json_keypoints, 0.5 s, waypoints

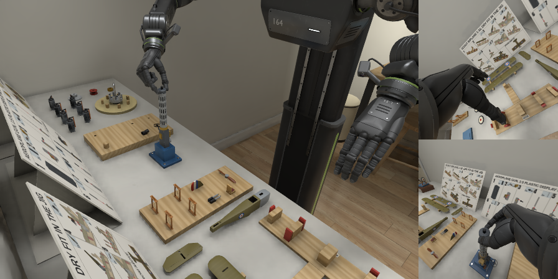R 443 -200 1042, -8 58 -81, 99 13 0, 11, tips 13 22 105, 13 53 106, 5 37 54, -8 36 48, -18 34 44. L 395 327 1076, 0 0 -100, -100 0 0, 81, tips 13 10 103, 18 -89 104, 3 -90 105, -11 -90 102, -24 -88 86. Base. Camera 884 454 1384, -59 -60 -54, -73 68 4
{"right": {"points": [452.0, -270.4, 1139.5, 427.7, -202.3, 1042.5, 458.1, -198.3, 1042.5], "thumb": [13.2, 21.9, 104.9], "index": [12.7, 53.1, 105.7], "middle": [5.2, 37.2, 53.8], "ring": [-8.1, 35.8, 48.1], "little": [-18.2, 34.3, 43.6]}, "left": {"points": [395.0, 327.2, 1196.3, 344.5, 327.1, 1076.4, 445.1, 327.0, 1076.2], "thumb": [12.6, 10.3, 103.3], "index": [17.8, -89.0, 104.3], "middle": [3.3, -89.5, 105.3], "ring": [-10.6, -90.1, 102.1], "little": [-23.6, -87.9, 85.7]}, "base": [0.0, 0.0, 0.000]}

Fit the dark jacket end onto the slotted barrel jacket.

{"right": {"points": [452.3, -270.9, 1137.1, 433.3, -202.1, 1040.1, 453.1, -199.5, 1040.1], "thumb": [13.2, 24.8, 104.9], "index": [12.6, 51.1, 105.7], "middle": [5.2, 37.2, 53.7], "ring": [-8.2, 35.5, 48.3], "little": [-18.0, 34.3, 43.5]}}
